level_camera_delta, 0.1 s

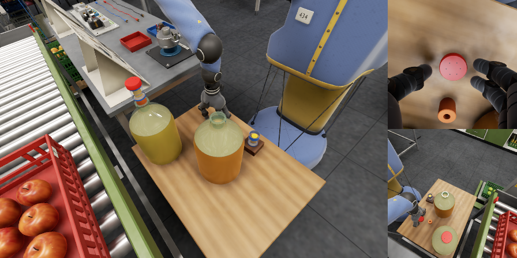R 15 670 576, 0 100 0, 79 0 -62, 62, tips 0 -43 176, 15 41 178, -15 41 179. Camera 708, -10 78 62, 99 12 0

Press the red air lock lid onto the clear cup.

R501514500500500500491t500505500i500495500m500494500
